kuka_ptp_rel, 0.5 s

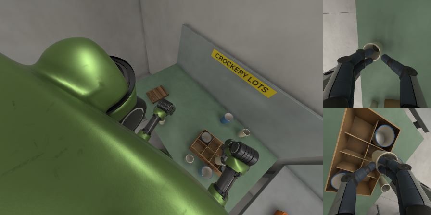R joints -12 -11 128 2 -91 158, 389 -183 192, -14 -25 -96, -83 -49 25, 2, tips 0 -10 144, 12 8 147, -12 8 147. L joints 10 -22 125 5 -75 152, 341 288 120, -18 19 -97, 95 -23 -22, 18, tips 0 18 145, 12 -17 147, -12 -17 147. Torso joints 793. Base. Camera 77 47 921, 33 34 -88, 72 -70 0

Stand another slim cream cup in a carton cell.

R: PTP_REL {A1 -0.10, A2 -2.53, A3 -9.54, A4 0.01, A5 12.06, A6 -0.33}
R: GRIP(0.0)
R: SET_thumb({thumb_x 0.0, thumb_y -0.8, thumb_z 1.0})
R: SET_middle({middle_x 0.0, middle_y -1.1, middle_z -0.4})
L: PTP_REL {A1 0.02, A2 -0.12, A3 -3.94, A4 0.14, A5 4.04, A6 -0.41}
L: GRIP(18.7)
